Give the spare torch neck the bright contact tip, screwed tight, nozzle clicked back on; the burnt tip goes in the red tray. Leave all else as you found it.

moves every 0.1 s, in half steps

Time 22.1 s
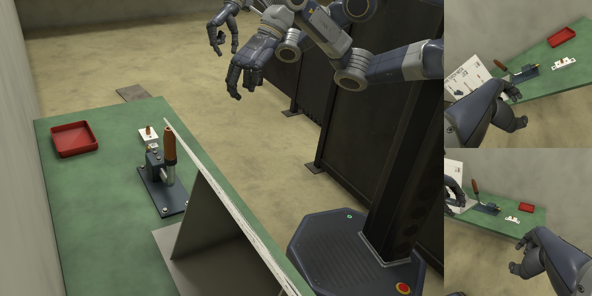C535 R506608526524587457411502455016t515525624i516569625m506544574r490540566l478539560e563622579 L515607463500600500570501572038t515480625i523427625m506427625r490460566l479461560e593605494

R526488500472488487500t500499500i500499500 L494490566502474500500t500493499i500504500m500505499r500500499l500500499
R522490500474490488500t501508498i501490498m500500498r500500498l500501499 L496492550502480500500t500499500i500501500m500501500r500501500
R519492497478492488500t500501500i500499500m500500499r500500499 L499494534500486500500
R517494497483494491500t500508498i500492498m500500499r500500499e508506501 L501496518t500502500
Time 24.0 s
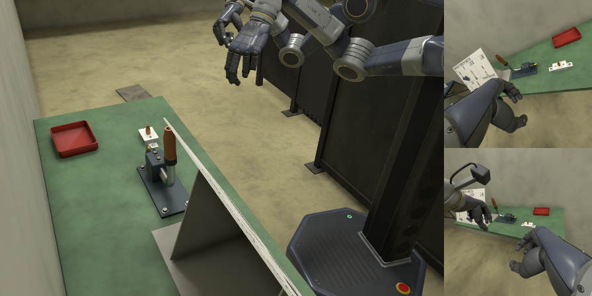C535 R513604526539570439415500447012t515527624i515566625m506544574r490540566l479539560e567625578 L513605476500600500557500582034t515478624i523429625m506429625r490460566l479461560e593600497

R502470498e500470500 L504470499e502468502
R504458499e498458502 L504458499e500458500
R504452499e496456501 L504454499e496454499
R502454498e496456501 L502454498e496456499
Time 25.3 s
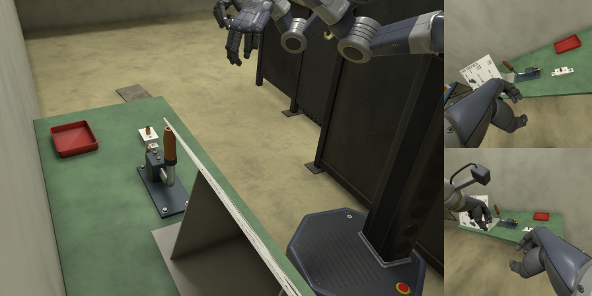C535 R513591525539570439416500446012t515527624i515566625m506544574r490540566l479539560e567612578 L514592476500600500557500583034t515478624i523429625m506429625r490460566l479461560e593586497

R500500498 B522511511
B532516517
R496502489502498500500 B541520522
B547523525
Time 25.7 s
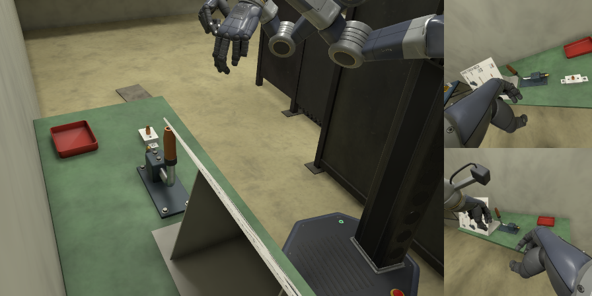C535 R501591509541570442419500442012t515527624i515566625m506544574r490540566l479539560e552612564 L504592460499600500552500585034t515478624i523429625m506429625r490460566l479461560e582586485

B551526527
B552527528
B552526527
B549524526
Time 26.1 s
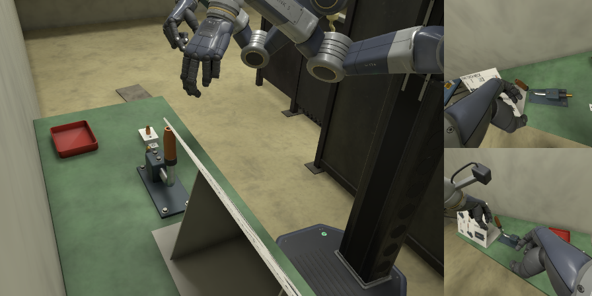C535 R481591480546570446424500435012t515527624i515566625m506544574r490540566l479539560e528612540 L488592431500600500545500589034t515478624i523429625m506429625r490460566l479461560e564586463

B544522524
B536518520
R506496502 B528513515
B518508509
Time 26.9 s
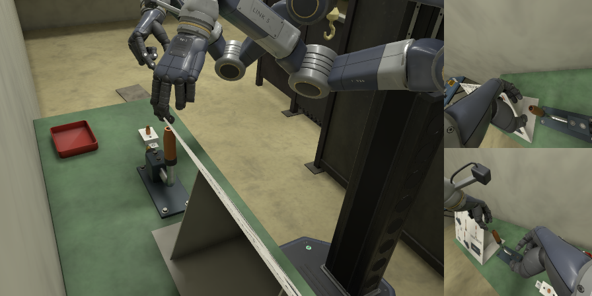C535 R468591456550570449429500430012t515527624i515566625m506544574r490540566l479539560e510612518 L479592407499600500539500592034t515478624i523429625m506429625r490460566l479461560e552586444

hold
hold
hold
hold
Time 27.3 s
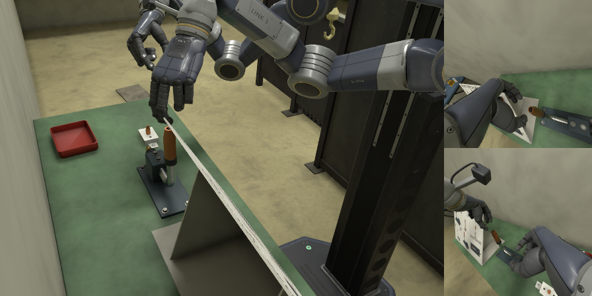C535 R467591455550570449429500430012t515527624i515566625m506544574r490540566l479539560e510612518 L478592407500600500539500592034t515478624i523429625m506429625r490460566l479461560e552586444

hold
L499514502
L494532504
L493548506
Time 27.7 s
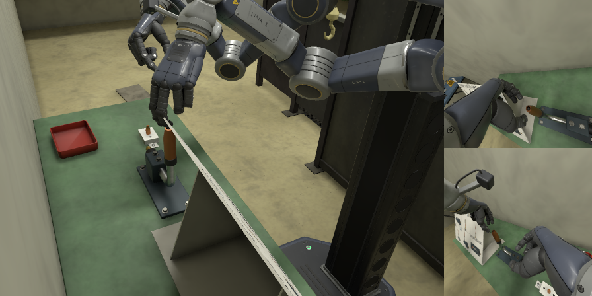C535 R467591455550570449429500430012t515527624i515566625m506544574r490540566l479539560e510612518 L478594407500600500539500592034t515478624i523429625m506429625r490460566l479461560e553588443

L495558507500502500500
L498556506
L502546501
L504536500
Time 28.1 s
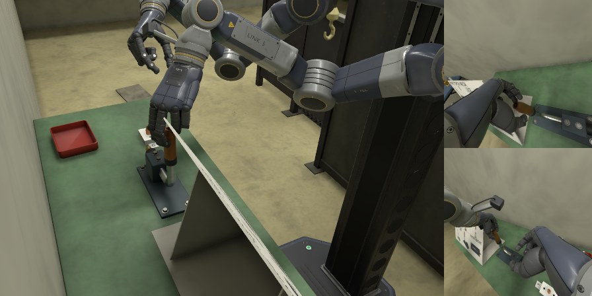C535 R467591455550570449429500430012t515527624i515566625m506544574r490540566l479539560e510612518 L476606409500600500540500592034t515478624i523429625m506429625r490460566l479461560e556594442

L503524499t500497500i500504500m500504500
L503512499t500496500i500505500m500505500
Lt500496500i500505500m500505500
Lt500496500i500505500m500505500
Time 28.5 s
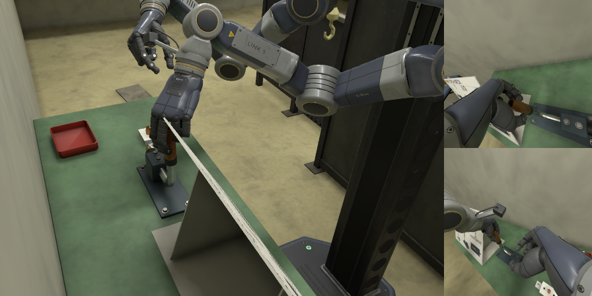C535 R467591455550570449429500430012t515527624i515566625m506544574r490540566l479539560e510612518 L476611409500600500540500592028t515475624i523433625m506433625r490460566l479461560e557597441

Lt500497500i500505500m500505500
Lt500497500i500505500m500505500
Lt500496501i500500499m501500500
Lt500496500
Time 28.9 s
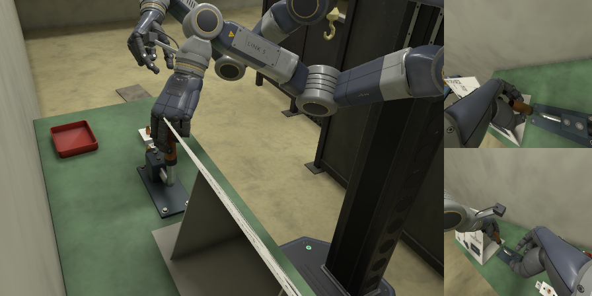C535 R467591455550570449429500430012t515527624i515566625m506544574r490540566l479539560e510612518 L476611408500600500539500592020t515472625i524436626m506437626r490460566l479461560e557597441

Lt501489497i499508498m500507497r500500499l500500499
Lt502477491i498516496m499515494r500500497l501500497
L503494499t503469486i497521493m499520491
L502490501t503469486i497519493m499518491r500500497l501499497
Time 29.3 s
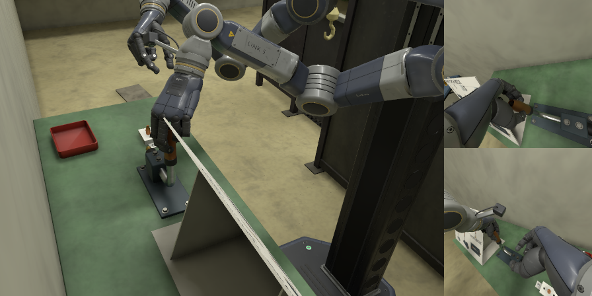C535 R467591455550570449429500430012t515527624i515566625m506544574r490540566l479539560e510612518 L476611408500600500539500592017t516469624i524438626m506438625r490460564l479461558e557596441

L502486501t503468486i497519493m499518492r500500497l501500497
L502484501m498518491
R504498500 L502482501r500500497l500500498
L504482501
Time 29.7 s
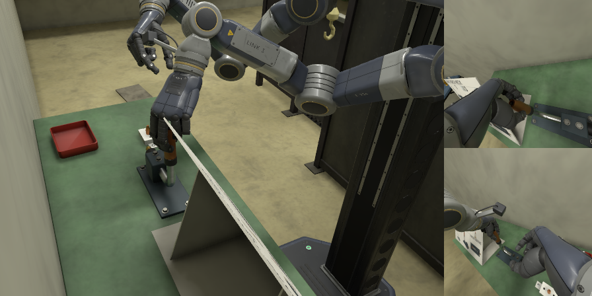C535 R467591455550570449429500430012t515527624i515566625m506544574r490540566l479539560e510612518 L476610408500600500539500592015t516469624i525439626m505439625r491460561l479461555e556596442

L504482500t504468485r499500497l500500498
L504482500
L504482501i495519492r500499498l500499498
L504488500e496488505
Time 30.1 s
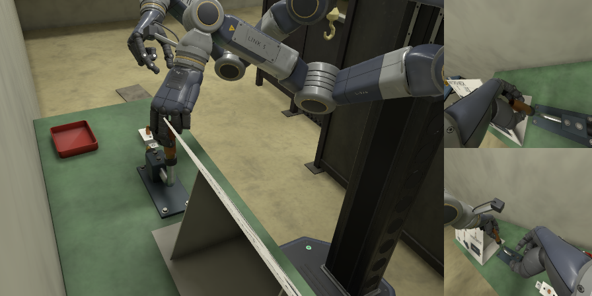C535 R468591455550570449429500430012t515527624i515566625m506544574r490540566l479539560e510612518 L476607409499600500540500592015t516469624i525438626m504440625r490460558l479460552e556595442

L503496499
L503496499m501516492r499499499l500499499
L503492499
L503490499
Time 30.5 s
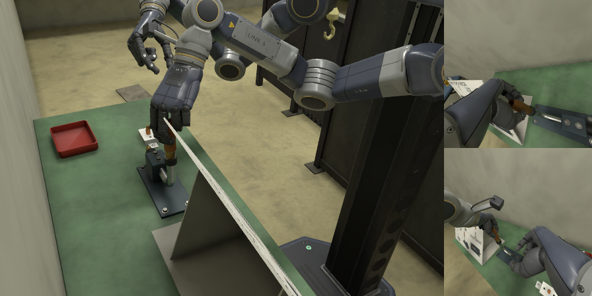C535 R467591455550570449429500430012t515527624i515566625m506544574r490540566l479539560e510612518 L476606409500600500540500592015t516469624i524438626m504440625r490458557l478459551e555593443

Lt503468485r500498499l500499500
hold
hold
L504470500t501473489i497517494m501513494
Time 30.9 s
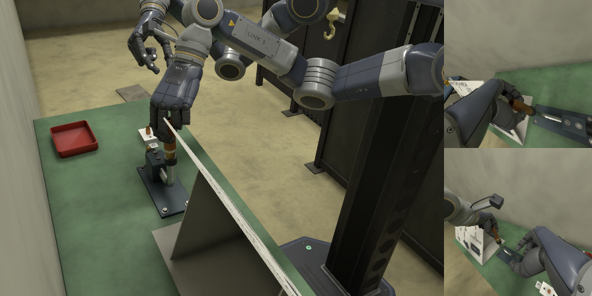C535 R467591455550570449429500430012t515527624i515566625m506544574r490540566l479539560e510612518 L476606409500600500540500592015t516469624i524438626m504440625r490457556l478458551e555593443

L504438500t501477492i498515495m502511495
L507414498t500480493i498513496m501510496
L515406495t500482494i498512496m501509496
L545426487t501482494i497511496e502462522
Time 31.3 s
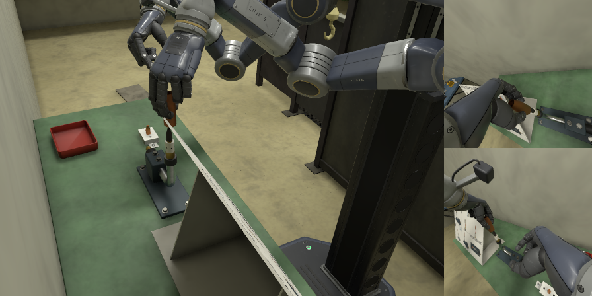C535 R467591455550570449429500430012t515527624i515566625m506544574r490540566l479539560e510612518 L477592409500600500540500592016t515470624i525439626m506439625r490457556l478458551e551584443

R503498497 L578456476t502483495i497510497m500508497e536478546
R506502485498502499500 L590488459t502484495e548500544
R507506471497502497500 L590510444t502484495i498509497m500507497e535524520
R506514451495504496500 L579522427t502485496e520536499
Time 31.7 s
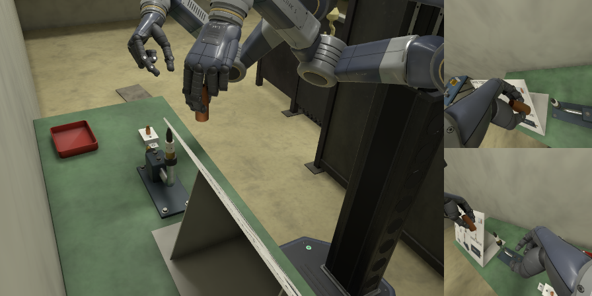C535 R468591453550569448428500431012t515527624i515566625m506544574r490540566l479539560e510613517 L493584402499600501540500592017t514470624i524439626m506439626r490457556l478458551e559584451

R504518438491506495500 L570524417e507534488
R507520430490508492500 L567526414e501530485
R511520427490508492500 L566524416e497526484
R511520425492508493500 L565522418e493522480
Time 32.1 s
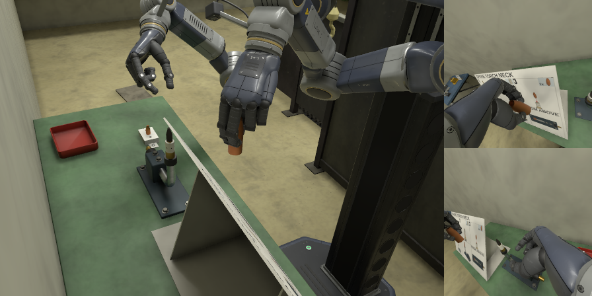C535 R469596437551562441425500434012t515527624i515566625m506544574r490540566l479539560e513618510 L509590383499600501540500592017t515471624i524439626m507439625r490457556l478458551e560591448

R509522424490508492500 L567522419e487518478
R509522424489508494500 L565522418e481514476
R510522429489508494500 L566522416e473510469
R513522437493506495500 L565522418e470506465
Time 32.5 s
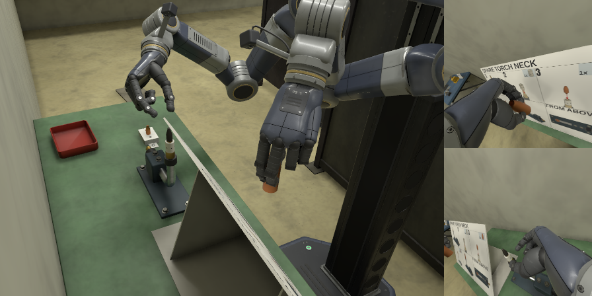C535 R471601421551555434421500439012t515527624i515566625m506544574r490540566l479539560e517622504 L524595365500600500540500592017t515471624i524439626m507439625r490457556l478458551e556594442

R517522449497504497500 L561522423e467504462
R521518461 L553518433t503485496m499506498e465498461
R520516471498502499500 L545514444
R515512482 L535510460
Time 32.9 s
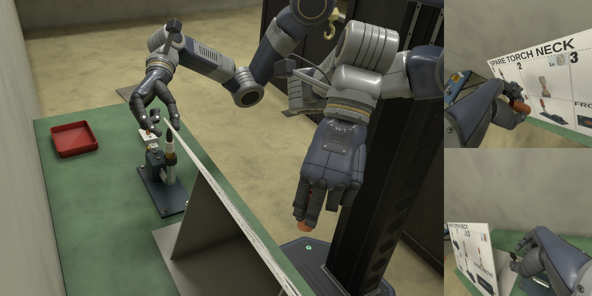C535 R474605411551552432420500440012t515527624i515566625m506544574r490540566l479539560e520625500 L535600350500600501540500592017t515471624i524439626m506439625r490457556l478458551e548594434

R511508489 L523506472
R508504495 L514502486
L506500496
R502498501
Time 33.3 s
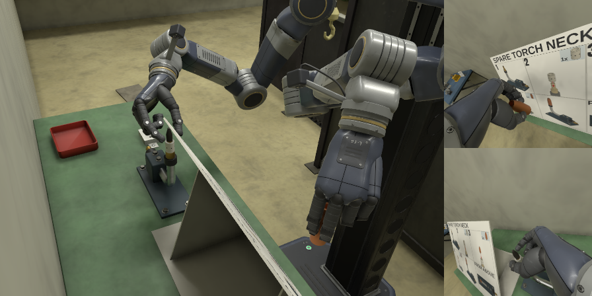C535 R476607410551552432420500440012t515527624i515566625m506544574r490540566l479539560e522626500 L538601346500600500540500592017t515471624i524439626m506439626r490457556l478458551e546594431

hold
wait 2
Rt500506500i500495500
R501500498
Ri500494500
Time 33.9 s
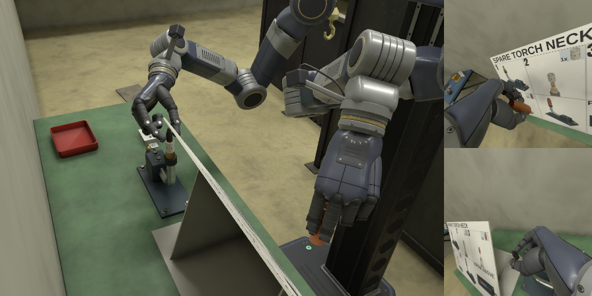C535 R475607410551552432420500440005t515532624i515562626m506544574r490540566l479539560e521626500 L538601346500600500540500592017t515471624i524439626m506439626r490457556l478458551e546594431

Rt500505500i500494500
Rt500504500i501494500
Rt500505500
Rt501511496i502488495m500500499r500500499l500500499
Rt502522490i504477489m500500497r500500497l500500497
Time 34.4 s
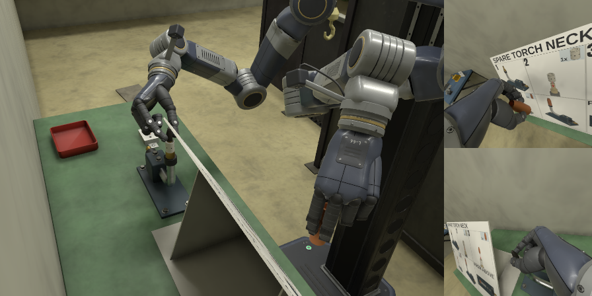C535 R475607410551552431420500440001t515535625i516559626m506544574r490540566l479539560e521625500 L538601346500600500540500592017t515471624i524439626m506439626r490457556l478458551e546594431

R503498499500498500500t504531484i506469483
R501498498500484500500t504530485m500500497r500500497l501500497
R498498499499468502500t504530486m500500497r500500497l501500498
R497498497499462502500m500500497r500500497l501500498
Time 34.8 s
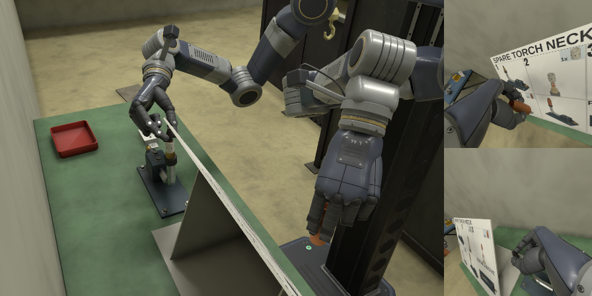C535 R475607409559552438428500431000t516536624i516557625m506544570r490540562l479539556e516623499 L538601346500600500540500592017t515471624i524439626m506439626r490457556l478458551e546594431

R497498497500462500500m500500497r500500497l500500498
R499496497500462500500 Lt503484495
R500496496500462500500i506471485m500500497r500500497l500500498
R500496496500460500500
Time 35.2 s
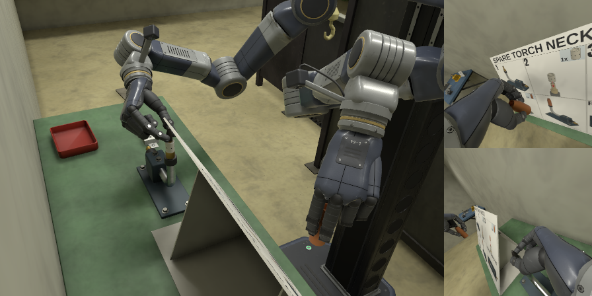C535 R475607409574552458450500413000t516535624i516556625m506544567r491540559l479540554e505615496 L538601346500600500540500592017t516470624i524439626m506439626r490457556l478458551e546594431

R500496496500460500500m500500497r500501498l500501498
R501496496500462500500
R501496496500462500500m500501498r499501499l500501499
R501498496501462503500
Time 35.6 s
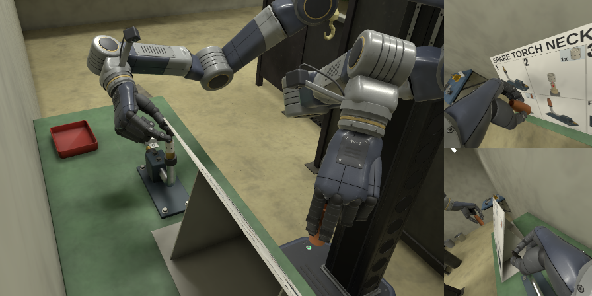C535 R475607409583552481478500402000t516536624i516556625m506544564r490541557l479541552e496605488 L538601346500600500540500592017t516470624i524438626m506439626r490457556l478458551e546594431

R501498496501462503500
R501498496500462500500i506471485m500500499r500501499l500501499
R501498496500464500500
R501498498500478500500
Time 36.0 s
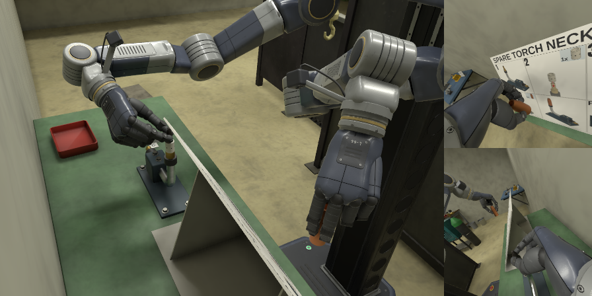C535 R475607408585552505507500400000t516536624i516557625m506545563r490542556l478542551e489592477 L538601346500600500540500592017t516470624i524438626m506439626r490457556l478458551e546594431

Lt501485496
hold
hold
R502498501t502524490i504477490r500501500
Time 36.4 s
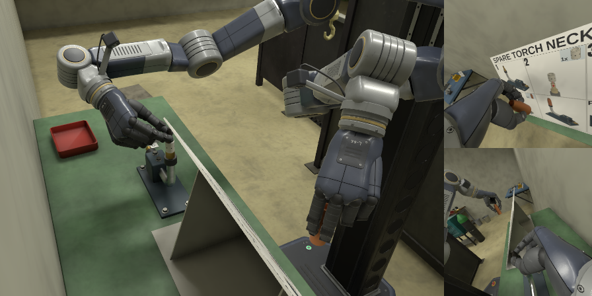C535 R475607408585552508510499400000t516536624i516557625m506545563r490542556l478542551e489591475 L538601346500600500540500592017t516470624i524438626m506439626r490457556l478458551e546594431

R502498501502502501500t500508497i501492497
Rt500499500i500501500r500499500
R502498501499502502500t500498500i499502500r500499500
R501496503499508515500t500497500i499503500
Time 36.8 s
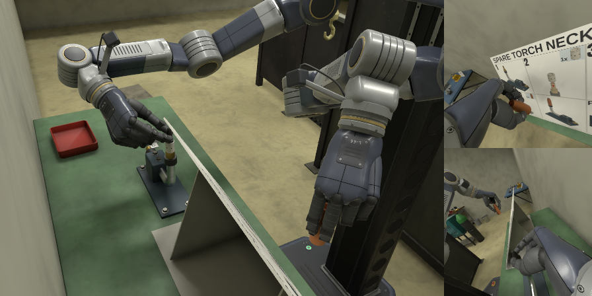C535 R475607408585553507509500400003t515534624i516559626m506545563r490542556l478542551e489591475 L538601346500600500540500592017t516470624i524438626m506439626r490457556l478458551e546594431

R503494503500514528500t500496500i499503500e504522546
R507494505501518532500t500493500i499507500m500499505r500500503l500499504
R509494504500518534500t500495500i500505500m500499504r500499503l500499503
R507494503500518534500m500499507r500499507l501498506
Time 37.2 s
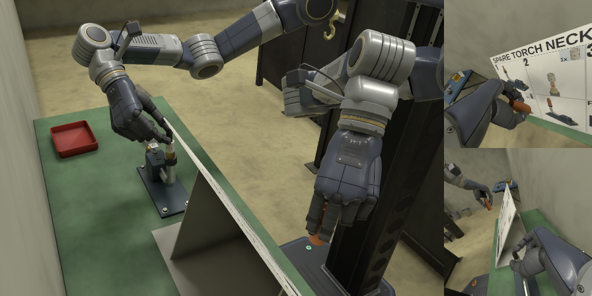C535 R475606409570571498497500400012t515527624i515565625m506544566r490541559l478541554e490597486 L538601346500600500540500592017t516470624i524438626m506439626r490457556l478458551e546594431

R508496501502518533500i500501500m500500504l500499503
R508496501505518532500m500501504l500500503
R508496501505518532500m500500502r500500502l500500502
R508496501505518532500m500500502r500500502
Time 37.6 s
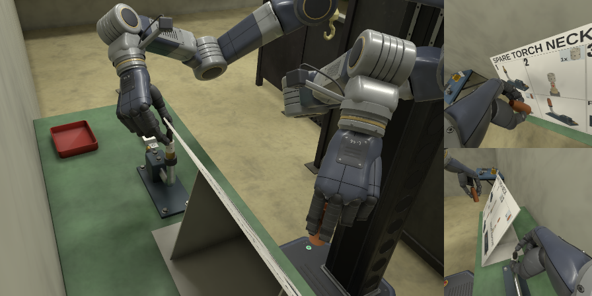C535 R475606409550586491483500402013t515527624i515566626m507544571r490540564l478540558e493601492 L538601346500600500540500592017t516470624i524438626m506439626r490457556l478458551e546594431

R508496501507516533500m500500502r500500502
R509496499509516533500m500500502l501500501
R509496499510518531500
R509498499510518531500m500500502
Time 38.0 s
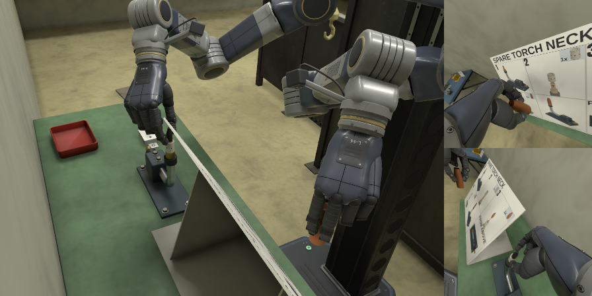C535 R476606409526596492470500405013t515527624i515566626m507544573r490540566l479540559e494602496 L538601346500600500540500592017t516470624i524438626m506439626r490457556l478458551e546594431

R509498499511518532500
R510498497514518531500e489484500
R508498497513522526500e487480495
R507500498509544516500
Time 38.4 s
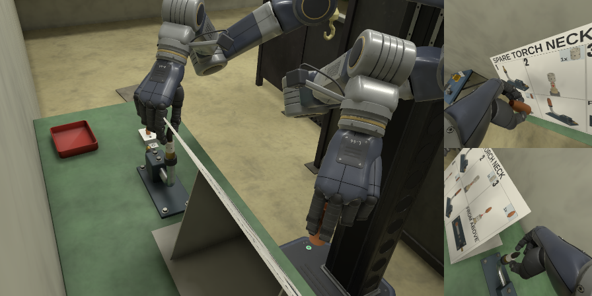C535 R476606409503600499456500410013t515527624i515566626m507544575r490540566l479540559e492599496 L538601346500600500540500592017t516470624i524438626m506439626r490457556l478458551e546594431

R504500500504570506500
R504500500502592501500
R503498499500602500500
R503498499500590500500e493482429
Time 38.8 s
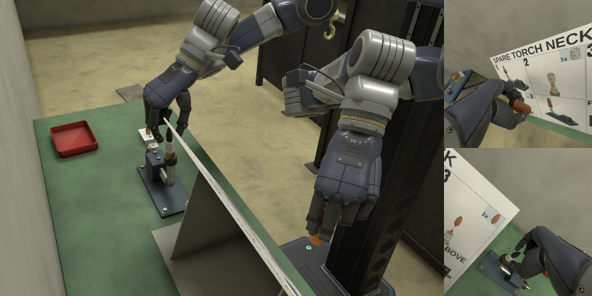C535 R476606409500600500416500446013t515527624i515566626m507544575r490540566l479540559e491598486 L538601346500600500540500592017t516470624i524438626m506439626r490457556l478458551e546594431

R504498500502572501500e489470444
R505498498502564501500e462414471 Lt500485495m501505498
R504500500500566500500e446354484
R501500503501576498500e459330474
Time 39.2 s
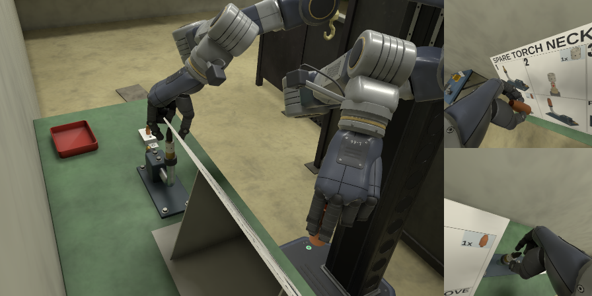C535 R477607408499600500400499506013t515527624i515566626m507544575r490540566l479540559e484580478 L538601346500600500540500592017t515470624i524439626m507439626r490457556l478458551e546594431

R501498503501584498500e484340451
R502496501500596500500e510364435
R502496501498604499500e526386431
R503496499498600499500e533416435
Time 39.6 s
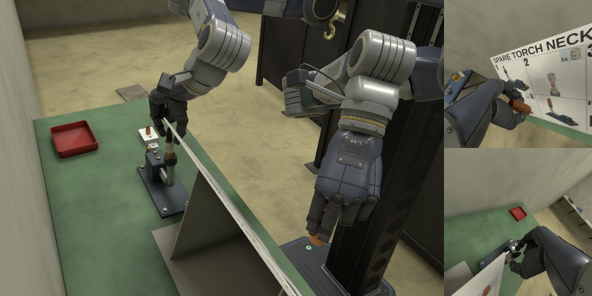C535 R476607409500600500428499569013t515527624i515566626m507544575r490540566l479540559e485549465 L538601346500600500540500592017t515470624i524439626m507438626r490457556l478458551e546594431

R503496499498586499500t500503500i500496500e532446444
R504496501500562500500t500504500i500495500e523470462 Lt503485496
R504498501500538500500t500504500i500495500e515484478
R504500501500518500500t500504500i501494500
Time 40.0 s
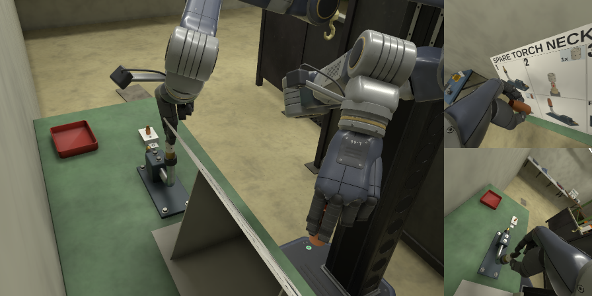C535 R476606408499600500470500595007t515530624i515562626m507544575r490540566l479540559e490541457 L538601346500600500540500592017t515470624i524438626m507439626r490457556l478458551e546594431

R502500501t500503500i501494500
Rt500503500i501494500
Rt500504500i500499499
Ri500500499
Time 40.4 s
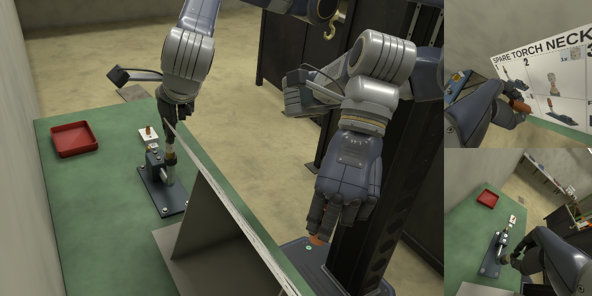C535 R476606409499600500472499596002t515534624i516559626m507544575r490540566l479540559e491541456 L538601346500600500540500592017t516470624i524438626m507439626r490457556l478458551e546594431

R503500499500496500500t500501500i501494499
R502500501500470500500t500504498i501488497m500500498r500500499l500500499e506470507
R501500503500438500500t501509497i503483495m500500497r500500497l500500497
R504498501500412500500t501511496i503483494m500500497e498456540
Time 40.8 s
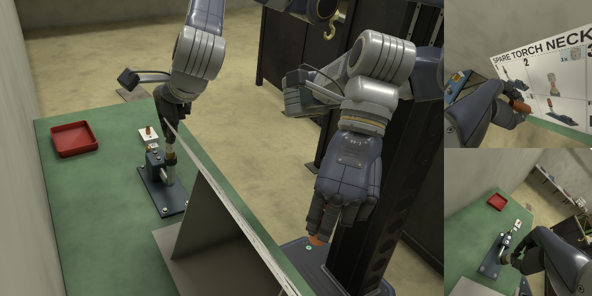C535 R476606409499600500457499590001t515534624i516558626m507544574r490540565l479540559e491536459 L538601346500600500540500592017t516470624i524438626m507439626r490457556l478458551e546594431

R502498501501396498500m500500497r500500497
R502498501501392498500m500500497r500500497l501501498
R504498501500390500500m500500497l501501498e473508594
R504498501500390500500m500500497r500500497l500501498e470528608
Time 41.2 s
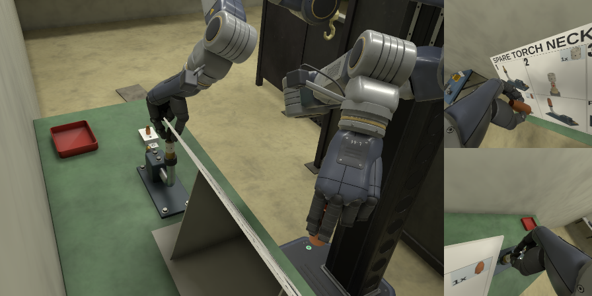C535 R476606409500600501403500525001t516535624i516557626m507544569r490540561l479540555e487531475 L538601346500600500540500592017t516470624i524438626m507439626r490457556l478458551e546594431

R504498501500390500500e474538619
R504498501498390499500m500500497r500501497l500500498
R504498501498392499500
R503498503500402500500m500500497r499501498l500501498e506526592
